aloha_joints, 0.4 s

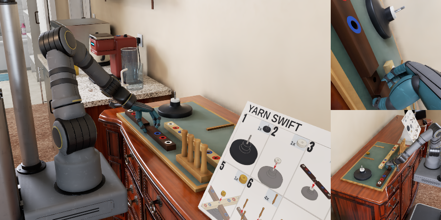R joints -103 23 -52 122 -47 41 82, 376 227 27, 12 -37 -92, 99 6 11, 28, tips 13 19 104, 18 59 105, 4 60 105. Torso joints 592. Base. Camera -109 -1013 565, 38 86 -33, 91 -41 -2
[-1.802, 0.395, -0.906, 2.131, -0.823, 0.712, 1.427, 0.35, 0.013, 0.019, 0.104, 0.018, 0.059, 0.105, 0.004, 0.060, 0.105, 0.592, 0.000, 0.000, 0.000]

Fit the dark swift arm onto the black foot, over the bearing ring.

[-1.833, 0.224, -0.953, 2.157, -0.872, 0.728, 1.390, 0.16, 0.016, 0.052, 0.091, 0.017, 0.034, 0.096, 0.003, 0.046, 0.101, 0.592, 0.000, 0.000, 0.000]
